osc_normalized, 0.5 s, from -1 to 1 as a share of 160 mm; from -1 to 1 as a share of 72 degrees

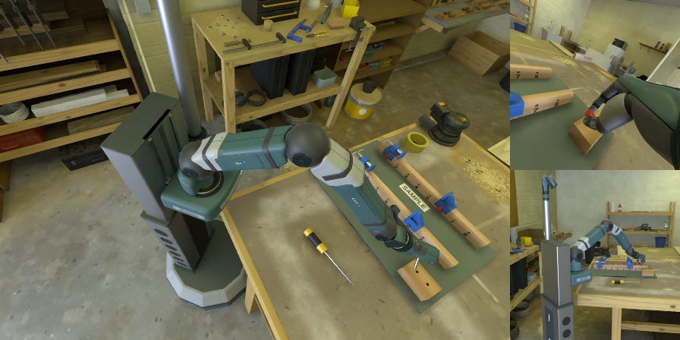R 801 39 123, 38 23 -90, 91 -28 32, 4, tips 15 32 124, 17 57 125, 7 45 63. Base. Camera 345 -388 915, -16 56 -81, 94 34 5

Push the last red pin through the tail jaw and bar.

[-0.074, 0.107, -0.080, -0.408, 0.063, 0.323, 1.00, 0.000, 0.000, 0.000, 0.000, 0.000, 0.000, 0.000, 0.000, 0.000, 0.000, 0.000, 0.000]
